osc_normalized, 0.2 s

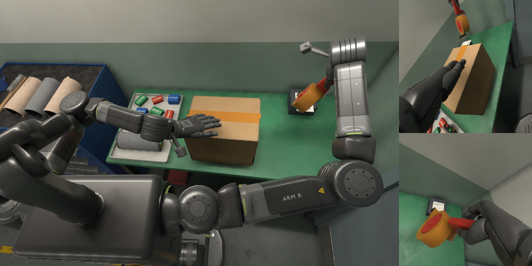R 446 -643 369, 0 -6 -100, 83 -56 3, 16, tips 19 29 124, 22 60 125, 5 58 125, -11 32 104, -14 24 81. L 295 -188 257, 3 -4 -100, -62 78 -5, 30, tips 56 -104 75, 27 -143 96, 5 -154 102, -17 -145 98, -39 -123 85. Base. Camera -99 -290 945, 53 12 -84, 4 -99 -12

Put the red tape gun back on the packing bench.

[-0.037, -0.278, -0.178, 0.056, 0.027, -0.298, 0.99, 0.000, 0.000, 0.000, 0.000, 0.000, 0.000, 0.000, 0.000, 0.000, 0.000, 0.000, 0.000, 0.000, 0.000, 0.000, 0.000, -0.002, 0.028, 0.000, 0.000, 0.000, 0.40, 0.000, 0.000, 0.000, 0.000, 0.000, 0.000, 0.000, 0.000, 0.000, 0.000, 0.000, 0.000, 0.000, 0.000, 0.000, 0.000, 0.000, 0.000]
